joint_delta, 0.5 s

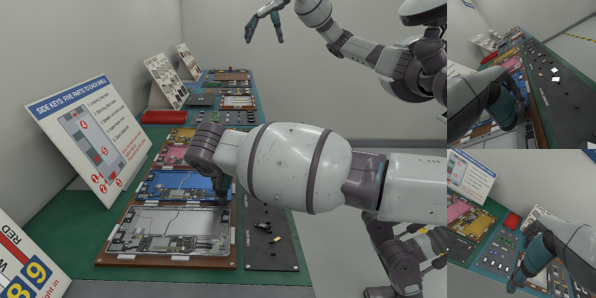R joints 140 75 -65 111 86 -95 35, 649 -419 359, 0 0 -100, 100 0 0, 119, tips 21 -14 152, 30 130 154, 6 130 155. L joints 117 61 -83 87 125 -67 -63, 763 311 8, -3 -12 -99, -17 98 -12, 0, tips 24 -44 133, 27 -72 135, 9 -54 93. Torso joints 274. Base. Camera 693 970 444, 9 -91 -41, -100 -10 -1

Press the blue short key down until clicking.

R500499500499499500500500 L490498501496499505493500t500501500i500500500m500500500 B500500500
